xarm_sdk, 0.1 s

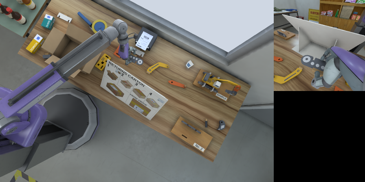R 654 -421 166, 13 -51 -85, -99 -4 -13, 19, tips 16 20 106, 17 76 105, 7 32 73, -8 29 67, -17 31 59. Base. Camera 356 -583 1416, 10 4 -99, 44 -90 1
arm.set_servo_cartesian([654.3, -420.7, 166.2, -171.2, -30.4, -92.0])
arm.set_gripper_position(170)
arm.move_thumb(16.3, 20.4, 105.9)
arm.move_index(16.9, 75.7, 104.7)
arm.move_middle(6.7, 32.4, 72.9)
arm.move_ring(-7.7, 28.7, 66.5)
arm.move_little(-16.8, 31.0, 59.0)
base.move(0.0, 0.0, 0.0)

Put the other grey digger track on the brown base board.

arm.set_servo_cartesian([650.9, -425.3, 221.6, -167.3, -30.9, -92.4])
arm.set_gripper_position(36)
arm.move_thumb(16.3, 24.0, 104.9)
arm.move_index(17.2, 71.7, 103.6)
arm.move_middle(6.8, 32.3, 73.5)
arm.move_ring(-7.8, 28.7, 64.8)
arm.move_little(-16.2, 31.1, 59.9)
base.move(0.0, 0.2, 0.0)
